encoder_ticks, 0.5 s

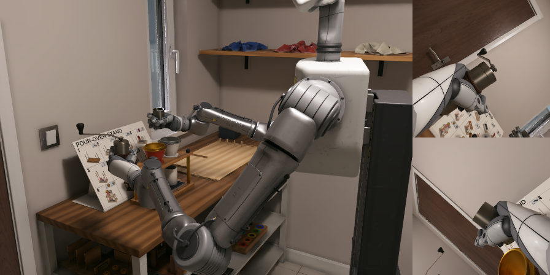R joints 20 42 -4 93 116 -30 17, 722 -285 1194, 24 97 4, 95 -24 19, 0, tips 20 49 119, 22 47 95, 6 35 87, -10 32 84. L joints 28 27 -36 103 129 16 -5, 688 -14 1166, 33 -92 21, -91 -37 -17, 0, tips 18 -41 121, 22 -46 100, 6 -33 91, -9 -28 80. Torso joints 893. Base. Camera 35 1105 1564, 30 -91 -27, -95 -31 -1
2277,2521,2008,3111,3370,1712,2245,0,20,49,119,22,47,95,6,35,87,-10,32,84,2365,2350,1633,3223,3518,2233,1991,0,18,-41,121,22,-46,100,6,-33,91,-9,-28,80,893,0,0,2048

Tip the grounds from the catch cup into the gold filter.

2277,2519,2007,3108,3369,1711,2243,0,28,86,98,22,46,59,7,47,56,-11,45,52,2367,2353,1630,3224,3521,2236,1989,0,28,-86,98,22,-48,57,5,-44,57,-9,-45,51,893,0,0,2048
